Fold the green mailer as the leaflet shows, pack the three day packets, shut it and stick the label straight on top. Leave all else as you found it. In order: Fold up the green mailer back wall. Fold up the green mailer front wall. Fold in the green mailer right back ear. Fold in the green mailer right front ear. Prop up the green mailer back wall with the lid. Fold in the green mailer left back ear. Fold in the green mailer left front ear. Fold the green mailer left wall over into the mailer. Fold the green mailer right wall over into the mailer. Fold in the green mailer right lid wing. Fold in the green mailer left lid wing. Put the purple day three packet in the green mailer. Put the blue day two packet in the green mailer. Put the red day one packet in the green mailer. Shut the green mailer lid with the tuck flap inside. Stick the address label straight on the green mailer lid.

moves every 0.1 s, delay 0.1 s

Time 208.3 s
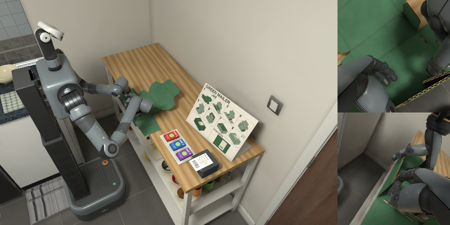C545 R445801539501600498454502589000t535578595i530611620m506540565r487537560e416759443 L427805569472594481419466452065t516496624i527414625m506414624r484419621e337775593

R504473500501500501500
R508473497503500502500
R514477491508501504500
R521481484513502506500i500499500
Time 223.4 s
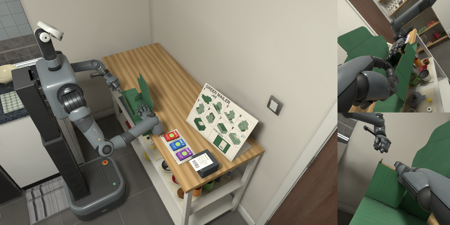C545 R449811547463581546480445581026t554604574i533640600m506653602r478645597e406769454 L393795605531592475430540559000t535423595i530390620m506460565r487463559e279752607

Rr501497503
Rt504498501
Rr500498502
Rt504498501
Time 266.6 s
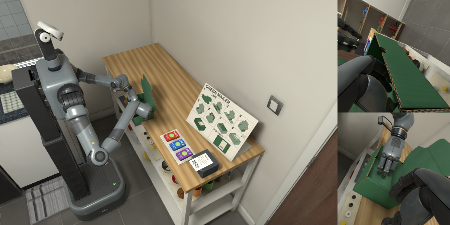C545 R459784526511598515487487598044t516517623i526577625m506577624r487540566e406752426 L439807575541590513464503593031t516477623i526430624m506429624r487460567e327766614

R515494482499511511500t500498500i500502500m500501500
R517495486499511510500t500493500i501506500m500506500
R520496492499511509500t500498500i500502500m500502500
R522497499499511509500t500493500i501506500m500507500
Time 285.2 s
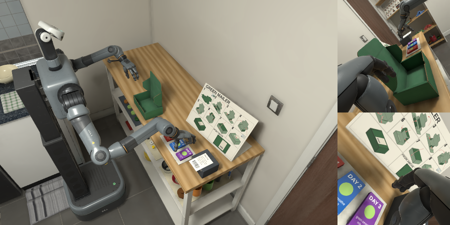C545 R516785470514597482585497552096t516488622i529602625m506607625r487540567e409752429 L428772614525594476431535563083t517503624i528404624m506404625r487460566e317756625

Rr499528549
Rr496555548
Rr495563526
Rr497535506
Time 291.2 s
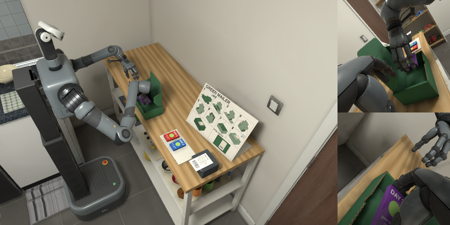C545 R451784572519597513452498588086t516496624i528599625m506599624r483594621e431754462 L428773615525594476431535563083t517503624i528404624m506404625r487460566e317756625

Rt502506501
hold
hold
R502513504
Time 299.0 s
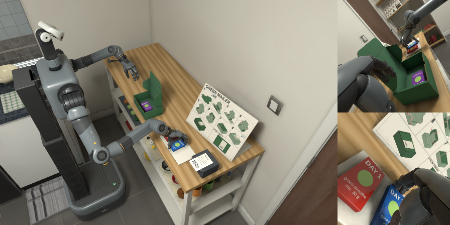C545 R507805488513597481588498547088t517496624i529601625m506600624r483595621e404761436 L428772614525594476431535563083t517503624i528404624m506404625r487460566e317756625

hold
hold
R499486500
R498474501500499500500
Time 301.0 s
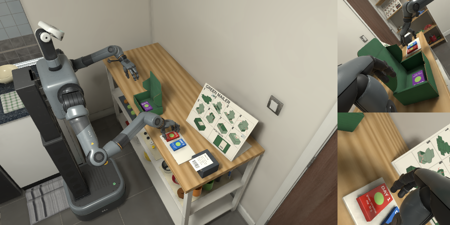C545 R496793498519597487567497574068t517505624i527590625m506590625r484590621e404755428 L428772614525594476431535563083t517503624i528404624m506404625r487460566e317756625

R510504493500508500500t500497500i500502500m500502500r500502500
R509504492500509500500t500492500i501507500m500507500r499507500
R509504493500509499500t500497500i500502500m500502500r500502499
R509505493500508499500t500494500i501506500m500506500r499506499
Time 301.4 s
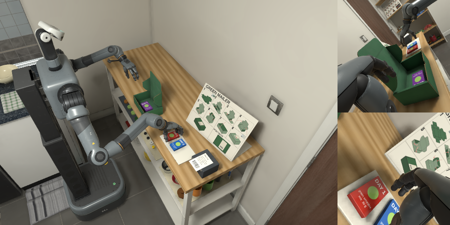C545 R501795495516597484577497564083t517497624i528597625m506597625r483596622e405757431 L428772614525594476431535563083t517503624i528404624m506404625r487460566e317756625

R509504493500508500500t500498500i500503500m500503500r500503500
R509504492500508500500t500493499i501507499m500508500r499508500
R509505493500508500500t500498500i500501500m500502500r500502500
R508509493500507500500t500494499i500505499m500506500r500506500
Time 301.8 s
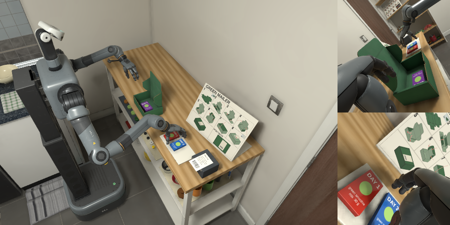C545 R505797491514597483584497554095t517492623i529603624m506603625r482603621e405759434 L428772614525594476431535563083t517503624i528404624m506404625r487460566e317756625

R506514495500504500500
R504518496
R502520496
R501515497
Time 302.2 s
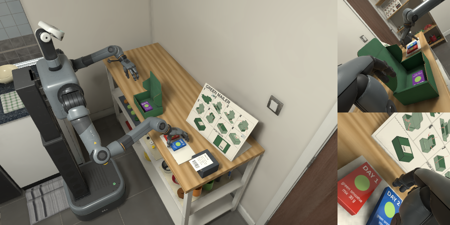C545 R507804489513597482587497550096t517488622i529606623m506607625r482607621e405761436 L428772614525594476431535563083t517503624i528404624m506404625r487460566e317756625

hold
hold
R499500500t500507502i499495501m500498500r500498500
Rt500515502i499489501m500493500r501492500
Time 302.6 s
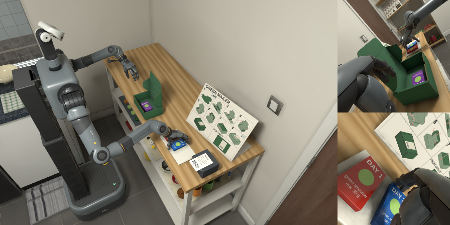C545 R507806489513597482587497550096t517487621i529606623m506607625r482607621e405761436 L428772614525594476431535563083t517503624i528404624m506404625r487460566e317756625

Rt500516502i499485501m500488500r501488500
Rt500507501i499487501m500488500r501489500
Rt501503501i500497501m500501500
Rt501508501i500496501m500502500
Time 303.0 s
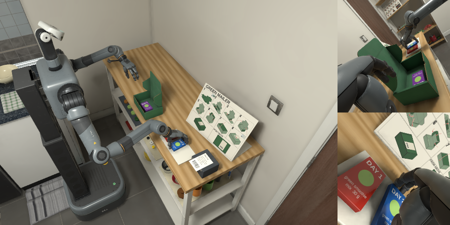C545 R507806489514597482587497550086t516495623i528597624m506598625r483595621e405761436 L428772614525594476431535563083t517503624i528404624m506404625r487460566e317756625

Rt501514501i500495501m500501500
Rt500512501m500498500
Ri499493501
hold
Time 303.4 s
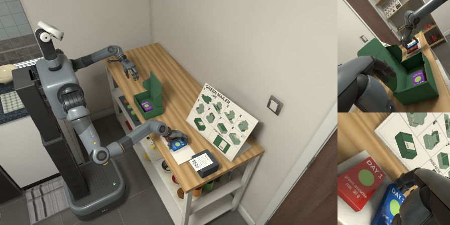C545 R507806489514597482587497550085t516498623i528599624m506601625r483594621e405761436 L428772614525594476431535563083t517503624i528404624m506404625r487460566e317756625

hold
R500488500
R499475501
R495472505500495500500
R489479510500490500500
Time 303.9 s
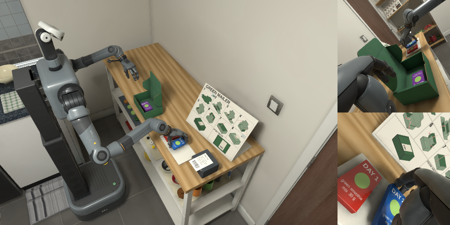C545 R507801489513597482587497550085t516498623i528599624m506600625r483593621e405760435 L428772614525594476431535563083t517503624i528404624m506404625r487460566e317756625

R483487514500485500500
R480492517500482500500t502510501
R479494518500481500500
R479494519500481500500
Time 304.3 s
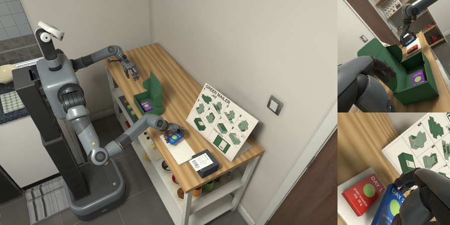C545 R499794496518597486572497569085t516498623i528599624m506600625r483593621e404755429 L428772614525594476431535563083t517503624i528404624m506404625r487460566e317756625

R479494519500481501500
R478494519500481501500
R479494518501481501500
R479494518501481501500
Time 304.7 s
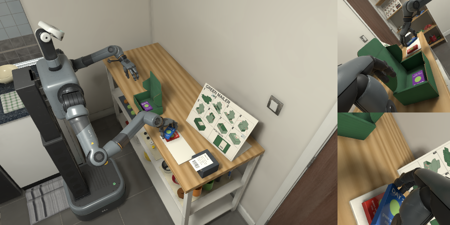C545 R491792503521597490553497585085t517498623i528599624m506600625r483593621e405752426 L428772614525594476431535563083t517503624i528404624m506404625r487460566e317756625

R479494518500481500500
R479493518500481500500
R480494518500481501500
R479494519500481501500
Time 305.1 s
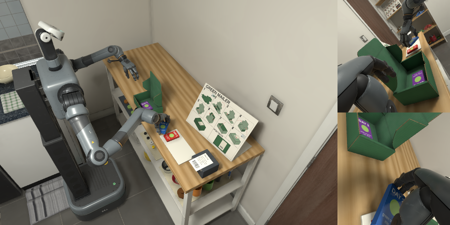C545 R483789511523597496526497596085t517498623i528599624m506600625r483593621e407747423 L428772614525594476431535563083t517503624i528404624m506404625r487460566e317756625

R479494519501481500500
R480494518501481500500
R480494518500481501500
R479494519500481501500
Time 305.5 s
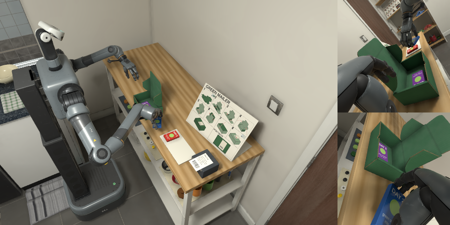C545 R473787521523597504494497600085t517498623i528599624m506600625r483593621e413744424 L428772614525594476431535563083t517503624i528404624m506404625r487460566e317756625

R479494522500482500500
R478495526500482500500
R477496534500485501500
R477498541500487501500
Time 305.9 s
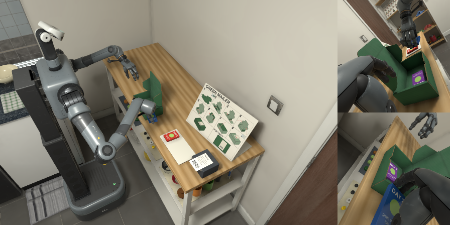C545 R463784531521597510467498595085t517498623i528599624m506600625r483593621e420744430 L428772614525594477431535563083t517503624i528404624m506404625r487460566e317756625

R478500546500489500500
R480500548500491500500
R484499549501495500500
R488499548t500509501
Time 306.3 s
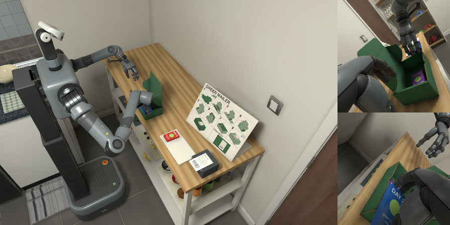C545 R454784552519597512453498589085t517498623i528599624m506600625r483593621e428750446 L428772614525594477431535563083t517503624i528404624m506404625r487460566e317756625

R491500548
R492500545
R495499528
hold
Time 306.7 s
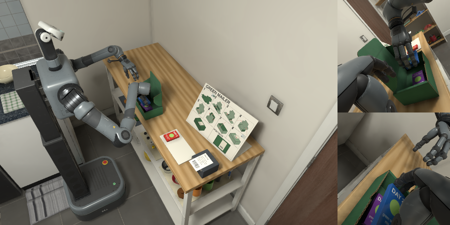C545 R450784571518597513453497588085t516498623i528599624m506600625r483593621e432753461 L428772614525594477431535563083t517503624i528404624m506404625r487460566e317756625

hold
R500500498
R501503500
R503516506
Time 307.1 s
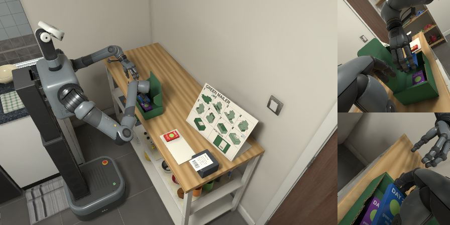C545 R450784572519597513453497588085t516498623i528599624m506600625r483593621e432753461 L428772614525594477431535563083t517503624i528404624m506404625r487460566e317756625

R505530510
R506535510
R505532508
R503527504
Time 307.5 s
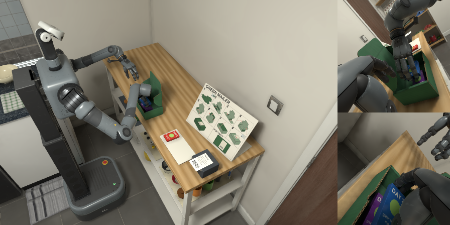C545 R452796576518597513453497588085t516498623i528599624m506600625r483593621e430756465 L428772614525594476431535563083t517503624i528404624m506404625r487460566e317756625

R501521501t501507501i500494501m500498500
R500512500t500502500i500498500m500499500
Rt500499500i500501500m500501500r500501500
Rt500499500i500502500m500502500r500502500
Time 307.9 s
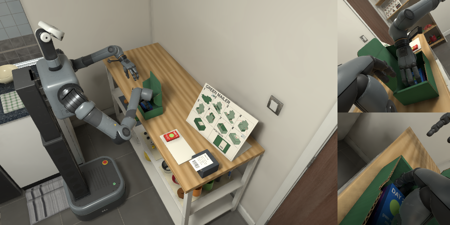C545 R453804577519597513453497588087t516497623i528599624m506600625r483593621e429757466 L428772614525594476431535563083t517503624i528404624m506404625r487460566e317756625

Rt500499500i500502500m500503500r500503500
Rt500498500i500502500m500503500r500504500
Rt500494500i500504500m500505500r499506500
Rt501494499r499511500
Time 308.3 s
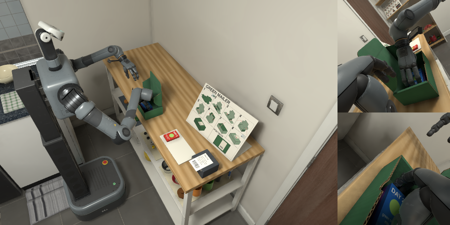C545 R453804577519597513453497588092t516494623i529602624m506604625r483597621e429757466 L428772614525594476431535563083t517503624i528404624m506404625r487460566e317756625

Rm500502500r499510499
R500500500t501499500i500499501m500499500r500504500
Rm500498500r500499500
Rm500498500
